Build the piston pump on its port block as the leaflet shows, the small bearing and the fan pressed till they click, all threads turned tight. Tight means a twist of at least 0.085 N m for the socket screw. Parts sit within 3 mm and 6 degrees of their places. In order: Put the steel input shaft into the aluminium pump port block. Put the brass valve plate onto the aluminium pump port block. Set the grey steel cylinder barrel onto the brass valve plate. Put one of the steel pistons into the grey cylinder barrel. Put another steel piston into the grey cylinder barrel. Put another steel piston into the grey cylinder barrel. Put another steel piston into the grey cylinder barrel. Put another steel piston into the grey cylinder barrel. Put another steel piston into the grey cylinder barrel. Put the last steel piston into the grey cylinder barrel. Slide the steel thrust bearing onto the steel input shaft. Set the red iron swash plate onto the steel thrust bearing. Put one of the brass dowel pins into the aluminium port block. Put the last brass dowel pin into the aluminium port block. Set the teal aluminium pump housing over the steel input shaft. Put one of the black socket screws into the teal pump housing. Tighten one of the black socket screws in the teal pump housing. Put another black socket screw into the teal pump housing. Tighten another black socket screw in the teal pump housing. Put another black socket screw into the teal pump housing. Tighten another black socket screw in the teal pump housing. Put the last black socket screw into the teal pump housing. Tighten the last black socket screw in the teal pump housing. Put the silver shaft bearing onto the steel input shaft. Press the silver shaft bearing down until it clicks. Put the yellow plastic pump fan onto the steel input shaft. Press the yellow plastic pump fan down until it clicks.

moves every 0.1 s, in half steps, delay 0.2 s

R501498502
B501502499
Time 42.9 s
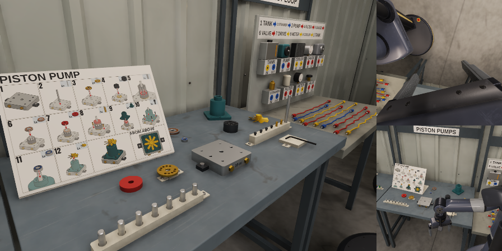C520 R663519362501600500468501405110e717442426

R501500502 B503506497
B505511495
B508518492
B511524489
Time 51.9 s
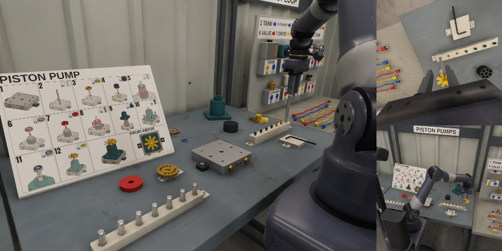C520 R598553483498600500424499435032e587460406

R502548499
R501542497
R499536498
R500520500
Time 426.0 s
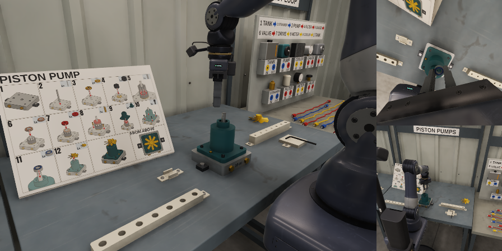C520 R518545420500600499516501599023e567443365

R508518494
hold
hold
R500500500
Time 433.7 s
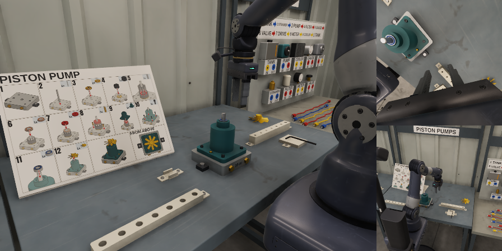C520 R540552447499600499465501594044e567447381

R558542599502454499500
R557542597500454500500
R558542599500452500500
R558542599502452499500
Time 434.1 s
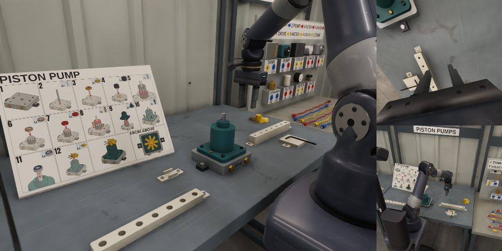C520 R554562471499600499432500573044e570459404

R558540596502454499500
R557540597502454499500
R554538592502456499500
R549534581503460501500
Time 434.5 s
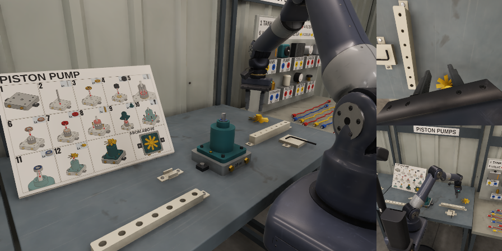C520 R566570490499600499412500548044e573470417

R537526562503470501500
R525518541502480499500
R512508521502488499500
hold
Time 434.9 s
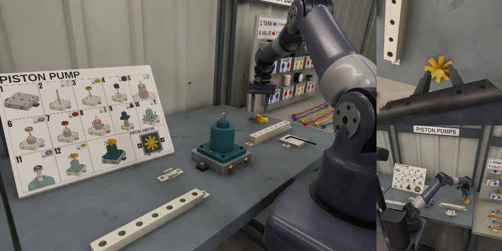C520 R576578508499600499402499521044e578486429

hold
hold
hold
hold
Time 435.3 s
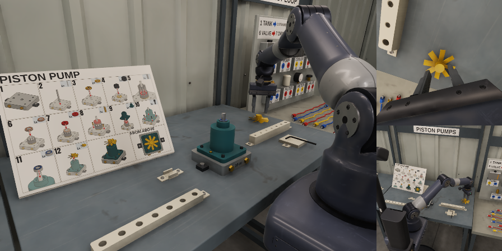C520 R578579510499600499401499516044e579490431

hold
R499496498
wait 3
R499512498
R499524498
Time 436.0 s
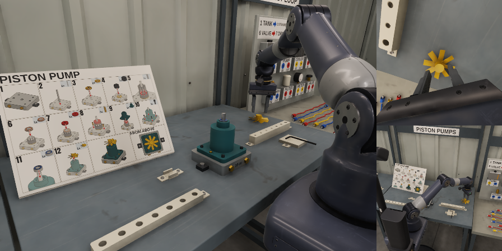C520 R578579510499600500401499516044e579489431

R499528498
R499524498
hold
R501502497
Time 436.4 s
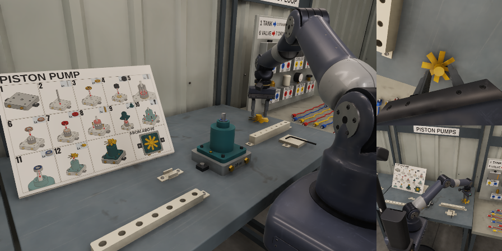C520 R577584510499600500401499516044e578491432

R501498497500500500475
hold
hold
hold
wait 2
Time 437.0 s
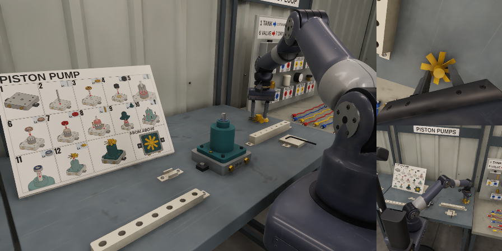C520 R577585510499600499401499516044e578492433

hold
hold
hold
R500498500500500500492
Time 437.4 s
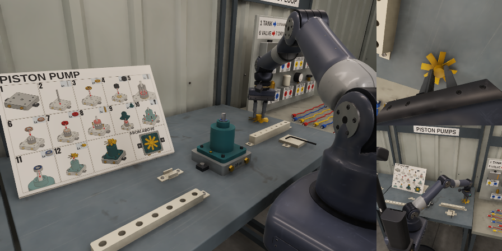C520 R577585510499600499401499516025e578492433

hold
R501498497
hold
hold
hold
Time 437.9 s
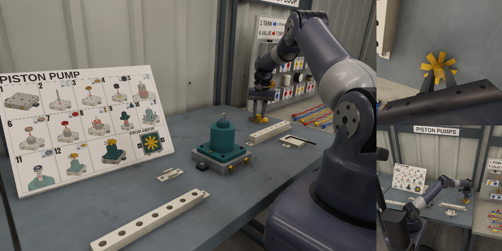C520 R577585511499600499401500516025e578493433

R498472496500500500490
R496446491
R482438469500502500500
R469444442500504500500
